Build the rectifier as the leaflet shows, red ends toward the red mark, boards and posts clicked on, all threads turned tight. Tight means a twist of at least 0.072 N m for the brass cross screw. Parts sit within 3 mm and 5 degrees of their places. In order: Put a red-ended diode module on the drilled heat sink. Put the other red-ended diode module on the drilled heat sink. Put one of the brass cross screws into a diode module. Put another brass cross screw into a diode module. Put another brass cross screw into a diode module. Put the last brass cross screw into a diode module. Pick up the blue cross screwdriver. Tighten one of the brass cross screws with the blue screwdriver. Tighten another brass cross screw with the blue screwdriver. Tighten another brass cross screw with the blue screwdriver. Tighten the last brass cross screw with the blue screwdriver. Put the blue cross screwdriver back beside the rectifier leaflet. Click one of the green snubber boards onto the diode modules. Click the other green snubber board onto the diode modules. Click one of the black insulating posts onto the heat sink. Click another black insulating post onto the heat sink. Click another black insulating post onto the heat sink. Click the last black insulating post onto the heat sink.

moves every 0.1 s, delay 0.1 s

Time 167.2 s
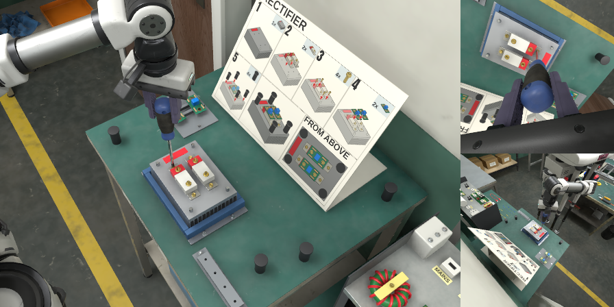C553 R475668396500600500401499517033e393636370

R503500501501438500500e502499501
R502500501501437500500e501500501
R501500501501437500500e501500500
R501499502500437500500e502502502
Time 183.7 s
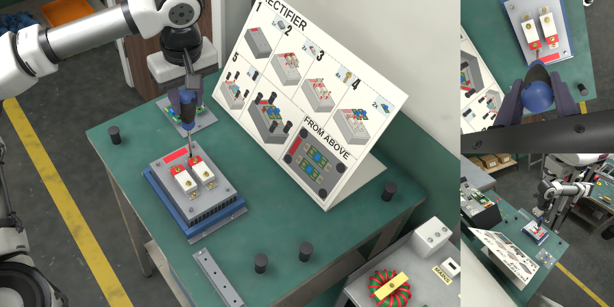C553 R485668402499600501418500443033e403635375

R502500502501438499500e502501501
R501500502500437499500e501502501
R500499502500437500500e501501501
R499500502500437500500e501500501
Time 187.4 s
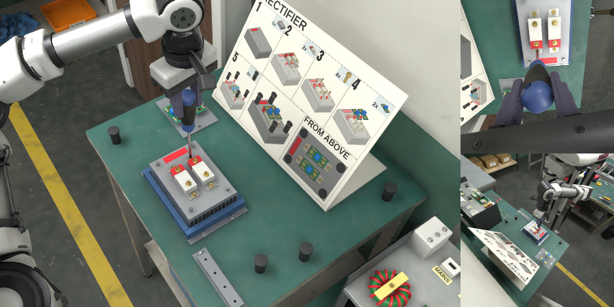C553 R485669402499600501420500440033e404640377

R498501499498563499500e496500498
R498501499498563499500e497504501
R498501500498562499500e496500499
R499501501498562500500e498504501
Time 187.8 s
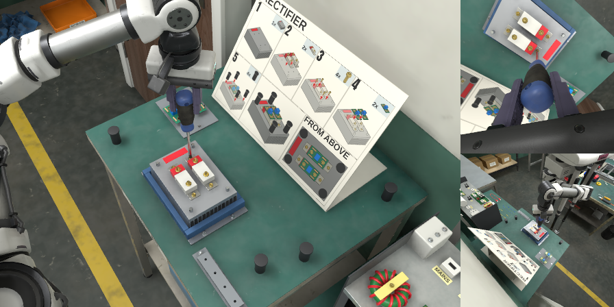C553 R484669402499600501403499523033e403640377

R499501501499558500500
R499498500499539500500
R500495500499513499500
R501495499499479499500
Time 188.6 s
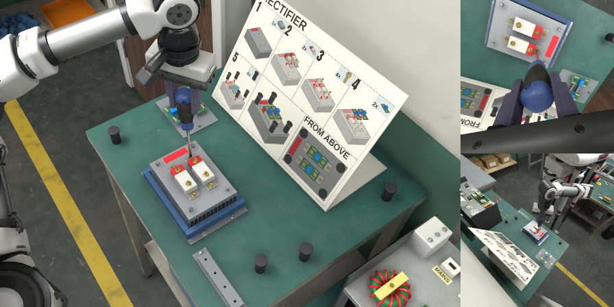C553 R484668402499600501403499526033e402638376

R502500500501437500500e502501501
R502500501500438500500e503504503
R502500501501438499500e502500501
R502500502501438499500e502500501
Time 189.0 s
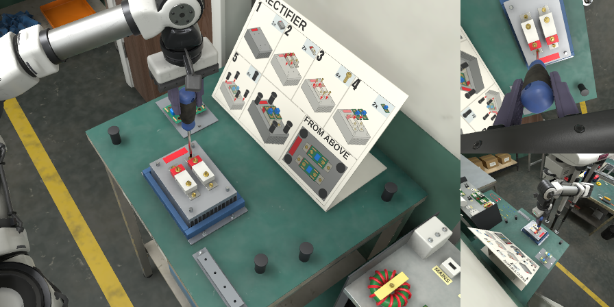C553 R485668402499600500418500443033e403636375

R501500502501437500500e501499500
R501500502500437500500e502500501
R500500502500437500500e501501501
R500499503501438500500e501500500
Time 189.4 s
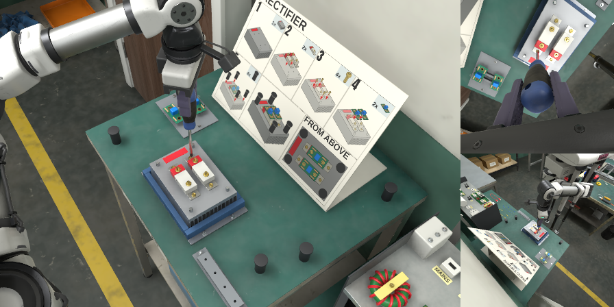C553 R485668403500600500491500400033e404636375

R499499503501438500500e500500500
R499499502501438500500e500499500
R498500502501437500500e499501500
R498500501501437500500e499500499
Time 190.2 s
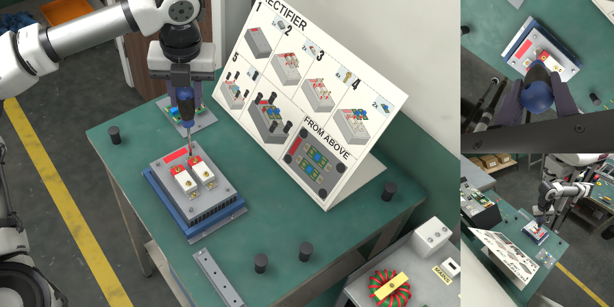C553 R484668404499600501600500507033e403636375

R498500499501441500500e498501500
R499503499501461500500
R499506500500484500500e498497498
R500505500
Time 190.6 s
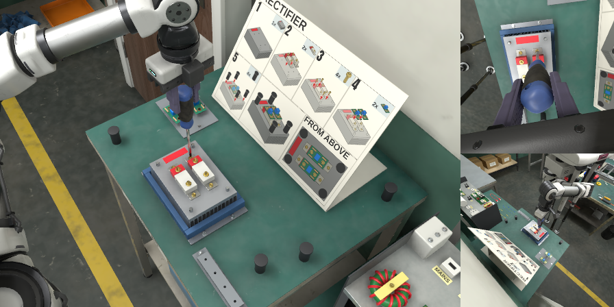C553 R483669404500600501574500567033e402636375

R500502500500500500500
hold
hold
R501501501500524500500
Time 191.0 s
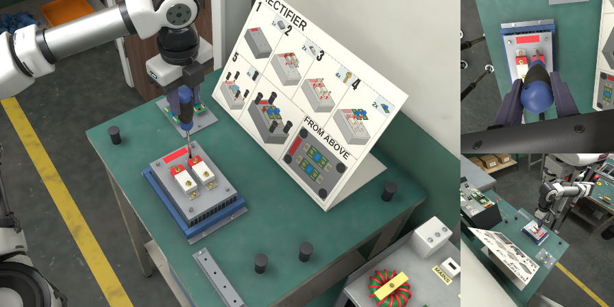C553 R483669404500600501574500568033e402635375

R502501501499548500500
R503501501499562500500
R503501501499563500500e503507504
R503501500499563499500e501502501
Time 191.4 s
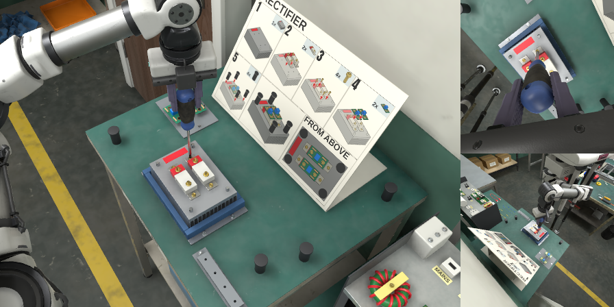C553 R484669404499600500599501511033e403639377

R502501500500563499500e499498499
R503501499500563499500e500502501
R503501499499563499500e499499499
R503501498499563499500
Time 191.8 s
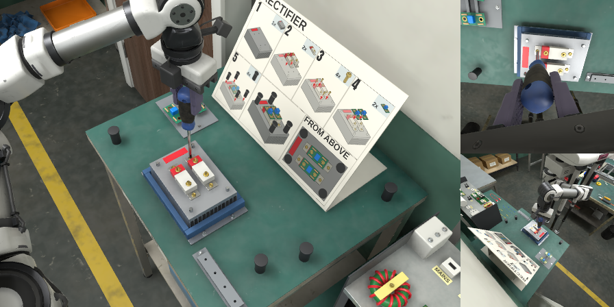C553 R485669404499600500572501431033e404639377

R502501498499562499500e499500499
R501501498499562499500
R500501498499562499500e496498498
R500501497499563499500e497502500
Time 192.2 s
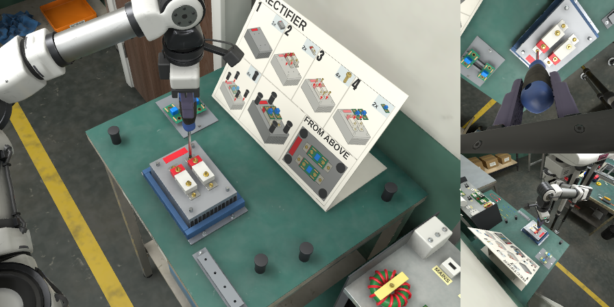C553 R485669403499600500494500400033e404640378

R500501497499563499500e495497497
R500501498499563499500e498505501
R499501499498563499500e496499498
R499501499498563499500
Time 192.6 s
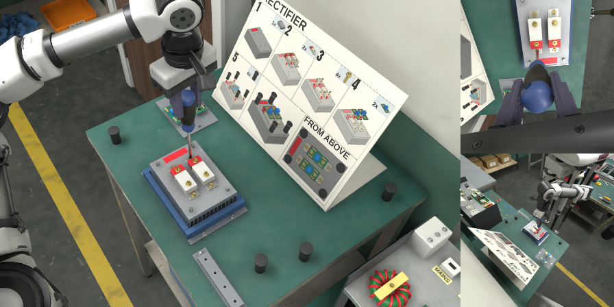C553 R485669402499600501420500440033e403639377

R499501499499562499500e496499498
R499501499499562500500e497503500
R498501500498562499500e496498498
R498501501498563499500e498505501
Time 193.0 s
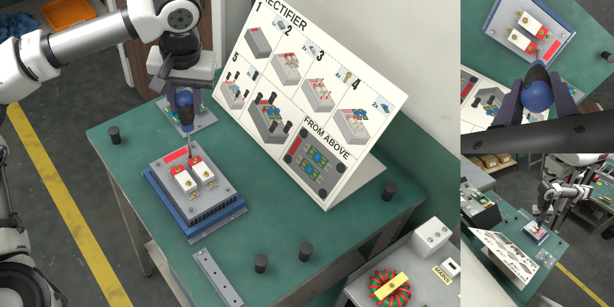C553 R484669402499600501405499533033e402640377

R498501501498559500500
R500498500499539500500
R500495500499512500500
R501495499500479499500
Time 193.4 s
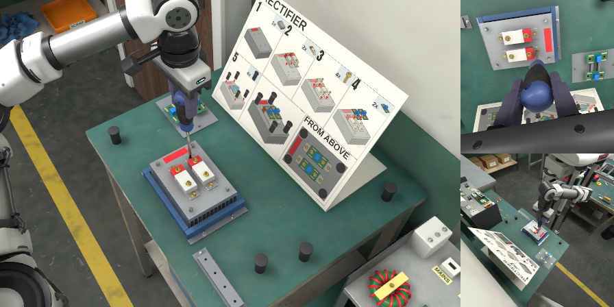C553 R483669403499600501436499577033e403642378

R501497498500454499500
R502499499501440500500
R502499499500437500500e499486494
R502499500501437500500e501491497
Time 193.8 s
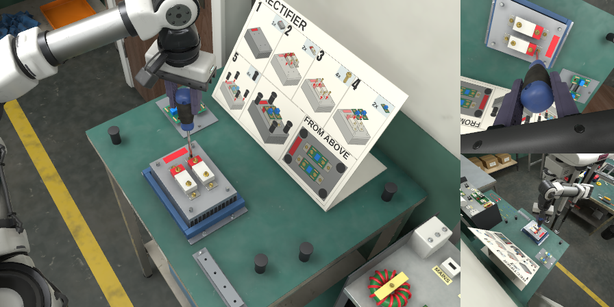C553 R484668402500600501403499526033e402638376

R502500500501438500500e502498500
R502500501501438500500e503501501
R503500501500438500500e503502502
R502500502500437500500e502500501
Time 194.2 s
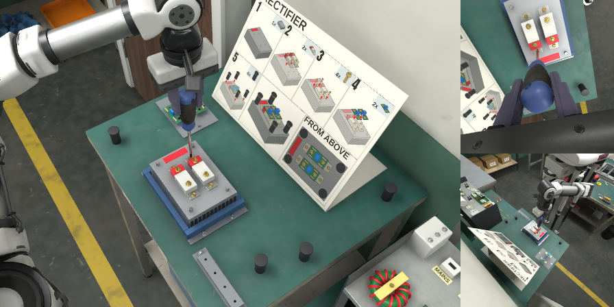C553 R485668402500600501418500443033e403636375

R501500502501437500500e501500501
R501500502501438500500e500500500
R501499502501438500500e501500500
R500500503501438500500e501500500
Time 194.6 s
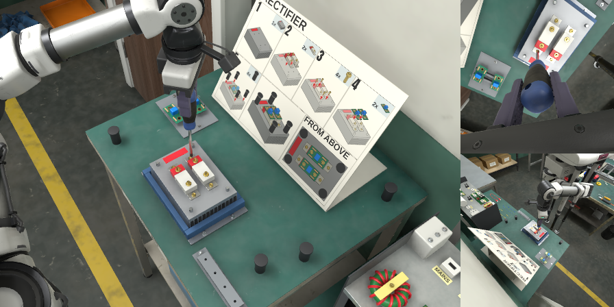C553 R485668403500600500501500400033e404636376

R499500503501437500500e500500500
R498500502501437500500e499500500
R498499502501437500500e498500499
R498499501501438500500e498500499
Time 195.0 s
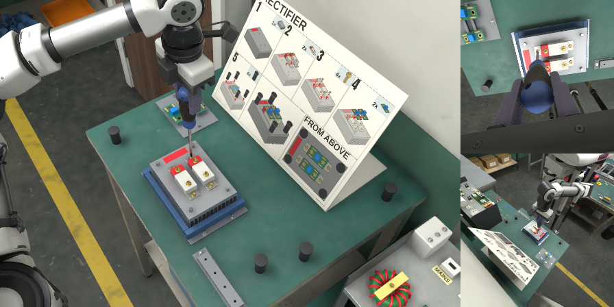C553 R485668404499600501577501437033e404636376

R498499501501438500500e498500499
R498500500501438500500e498500499
R497500500501437500500e497500499
R497500500500437500500e497500499
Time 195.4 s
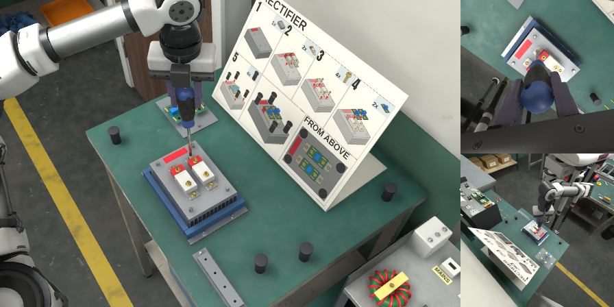C553 R484668404499600501600501507033e403636375

R498500499500441500500e498501500
R499503499500462500500
R500506499501484500500e497497497
R500505500e498496497
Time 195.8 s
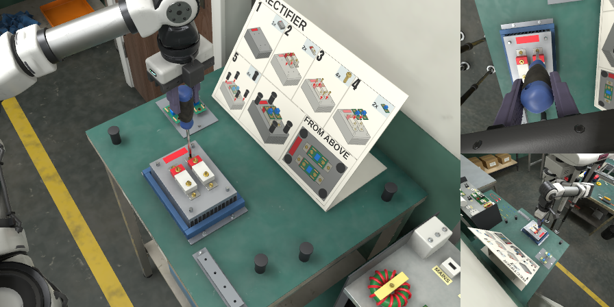C553 R483669404500600500574500567033e402636375

R500502500500500500500
hold
hold
hold
R501501501500524500500
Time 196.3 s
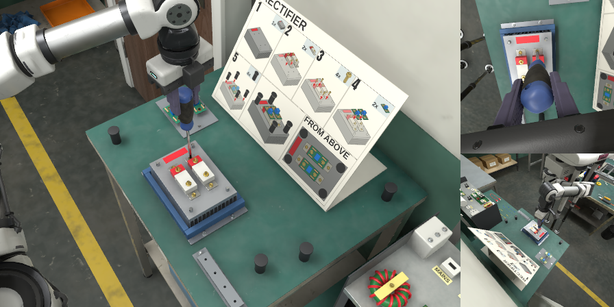C553 R483669404500600501573500568033e402635374

R502501502499548500500
R503501502499562500500
R503501501500563500500e502507504
R502501500500563499500e500503501
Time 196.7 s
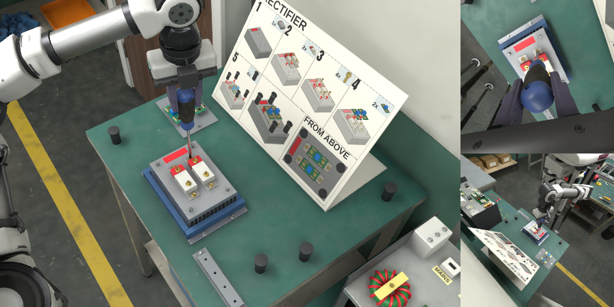C553 R484669404499600500598501522033e403639377

R503501500500563499500e499496498
R503501499500563499500
R503501499500563499500e500500500
R502501498500563499500e499504501
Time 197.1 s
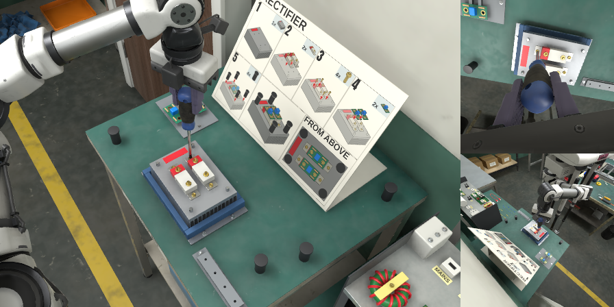C553 R485669404499600500580501439033e404639377

R502501498499562499500e498498498
R502501498499562499500e499503501
R501501498499562499500e498501500
R500501497499563499500e497504501
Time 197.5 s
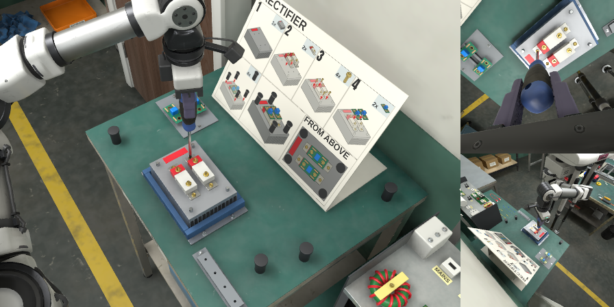C553 R485669403499600500505500400033e404639377

R500501497499563499500e496499498
R499501498499563499500e496502499
R499501498498563499500e496501499
R498501499498563499500e496504500
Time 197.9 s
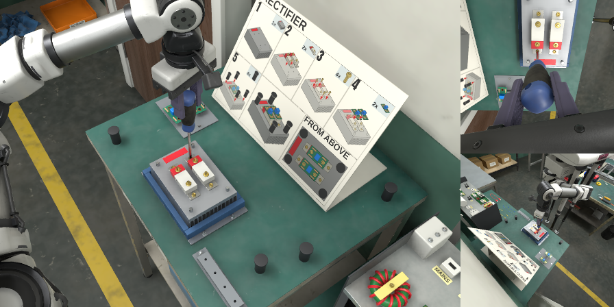C553 R485669402499600501427500432033e404639377

R498501499499562499500e496501499
R498501499499562499500e497503500
R498501500499563500500e497500499
R498501501498563500500e499504501
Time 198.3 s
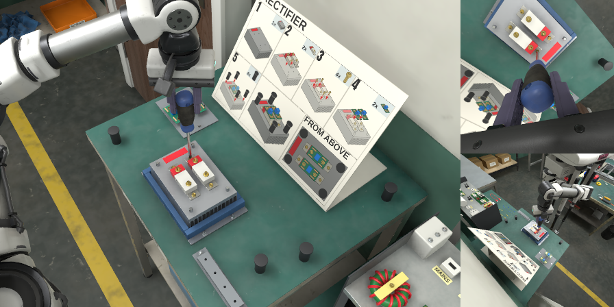C553 R484669402499600501401499511033e402640377

R499501501498558500500
R499498501499538500500
R500495500499512500500
R500495499500479499500e498489495
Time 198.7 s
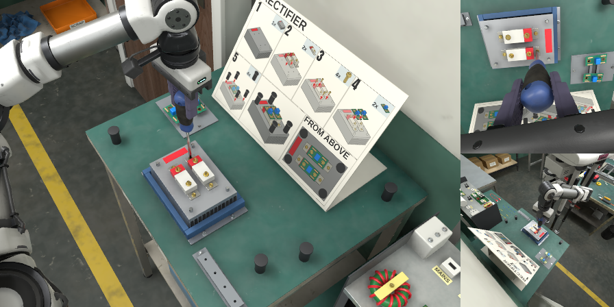C553 R483669403499600501437499577033e403642378

R501497498500454500500e498480491
R502499499501440500500e498482492
R503499500501438500500e501488495
R503500500501438500500e502496499
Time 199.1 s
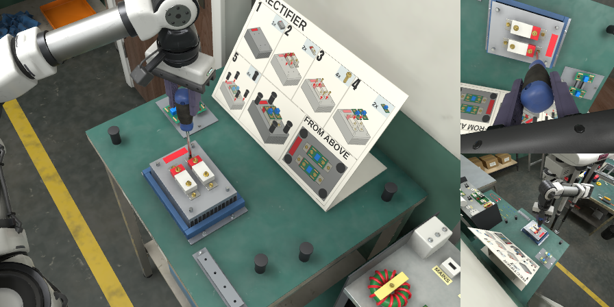C553 R484668402499600501403499525033e402636375

R502500500500438499500e502501501
R503500501500437499500e502500501
R502500501501437500500e502500501
R502500502501438500500e503500501
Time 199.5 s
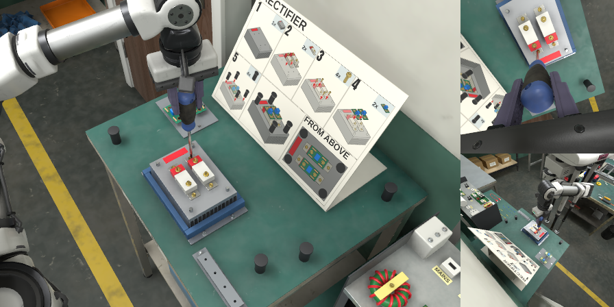C553 R485668402500600500412500452033e403636375

R502499502501438500500e502500501
R501499503500437500500e502499500
R500499502500437500500e501500500
R499500502501438500500e500501500
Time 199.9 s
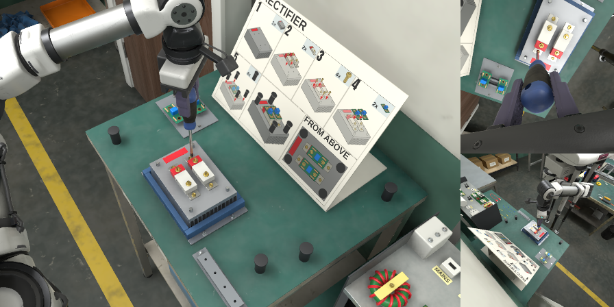C553 R485668403500600500491500400033e404636375

R499500503501438500500e500500500
R499500503501437500500e499500500
R499500502501437500500e499500500
R498500501501438500500e499500500
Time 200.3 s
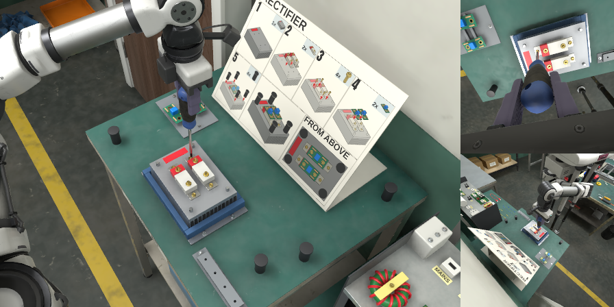C553 R485668404500600501570501429033e404636376

R497500501501438500500e498500499
R497500501500437500500e498500499
R497499500500437500500e497501499
R497499499501437500500e498500499
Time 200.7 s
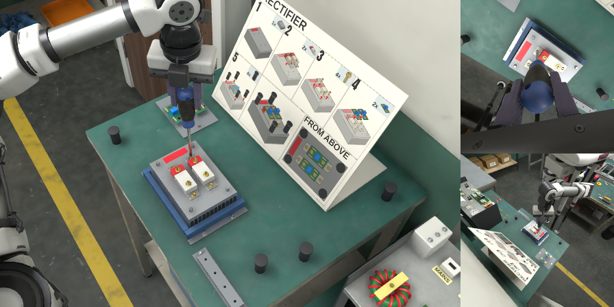C553 R484668405500600501600500497033e403636375

R498500499501442500500e497501499
R499503499500462500500
R500506499500484500500
R500505500
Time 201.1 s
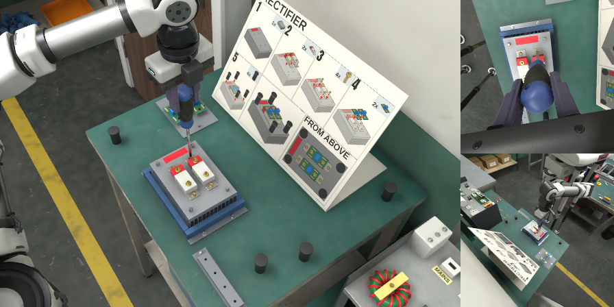C553 R483668404500600501575500566033e402636375

hold
hold
R501502501500524500500
R502502501500548500500
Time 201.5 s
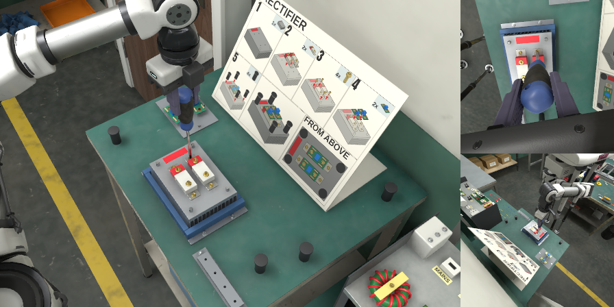C553 R483670404500600500573500568033e402636375

R503502501500562500500e503510506
R503502501499563500500
R503502500499563499500e501501501
R503502500500563499500e501502501
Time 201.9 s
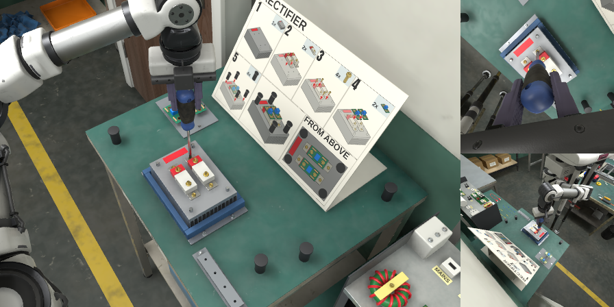C553 R484670404499600500600501501033e403640377

R503502499500563499500e499497498
R503502499500564499500e501502501
R502502498499563499500e500502501
R502502498499563499500e499503501
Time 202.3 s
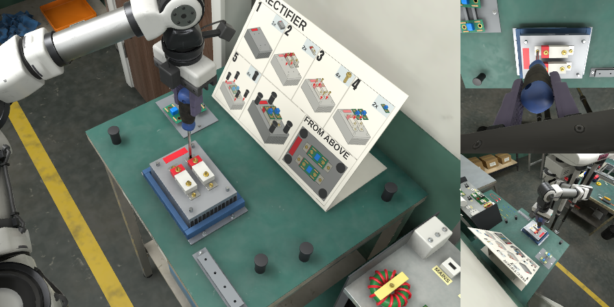C553 R485670404499600500556501417033e404640378

R502502497499563499500e498501500
R501502497499564499500e497501499
R501502497499564499500e497501499
R500502498499563499500e496502499
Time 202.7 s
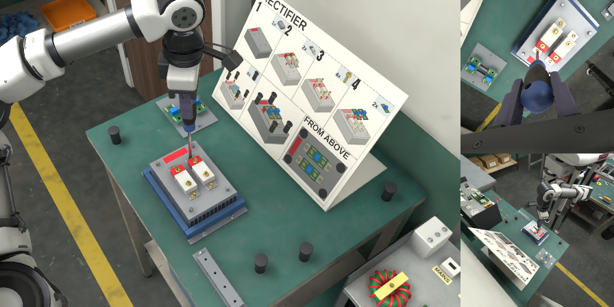C553 R485670403499600501484501401033e404639377

R500502498499563499500e497502500
R499502498498563499500e497502500
R499502499498563499500e497503500
R498502499498563499500e496502499
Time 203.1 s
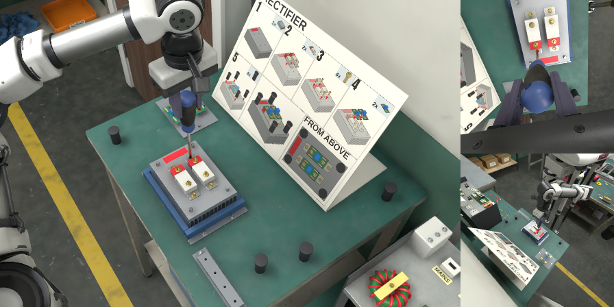C553 R484670402499600501409500458033e403639377

R498502499498564499500e496502499
R498502500499564500500e497503500
R499502500499563500500e500510504
R499501501498559500500e498502500
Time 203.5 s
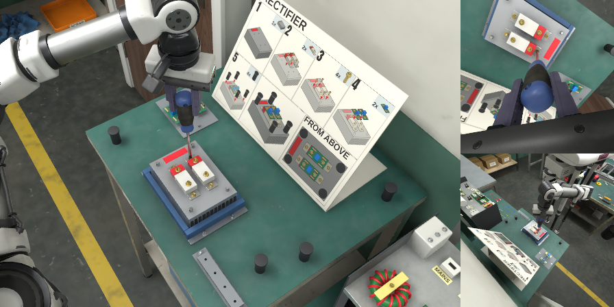C553 R483670402499600501405499533033e402640377

R499498501498539500500
R499495500499513499500e498492496
R501495498500479500500e499487494
R501497498500454500500e500486494
